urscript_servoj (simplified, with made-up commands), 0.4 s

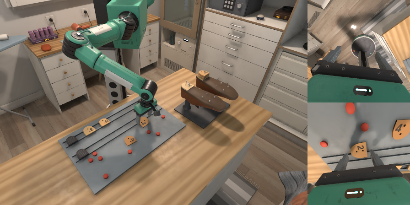R joints 65 112 -92 105 -80 73 28, 233 -660 48, -15 13 -98, -63 -77 -1, 69. L joints 121 45 -89 119 -59 100 -104, 416 184 371, 0 0 -100, 0 -100 0, 110. Torso joints 633. Base. Camera 376 -1391 797, -9 75 -65, 99 12 0
right: servoj([1.1375, 1.9612, -1.6106, 1.8287, -1.4004, 1.2803, 0.4930])
right: rq_move(96)
left: servoj([2.1166, 0.7916, -1.5559, 2.0723, -1.0329, 1.7419, -1.8127])
left: rq_move(0)
set_torso([0.633])
set_base([0.000, 0.000, 0.0000])

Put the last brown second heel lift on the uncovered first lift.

right: servoj([1.1222, 1.9407, -1.6472, 1.8175, -1.4041, 1.2334, 0.4971])
set_base([0.000, 0.000, 0.0002])
